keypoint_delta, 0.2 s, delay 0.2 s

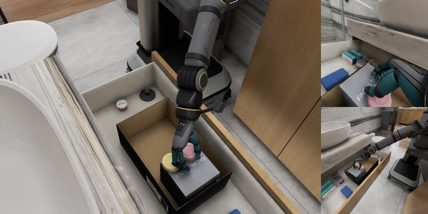R 83 677 332, 37 85 -37, -70 0 -71, 31, tips 13 18 104, 18 61 105, 4 61 105. Camera 827, 0 80 60, 100 0 0

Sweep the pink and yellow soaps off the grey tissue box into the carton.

R465485532503499505497500498t500500500i500500500m500500500
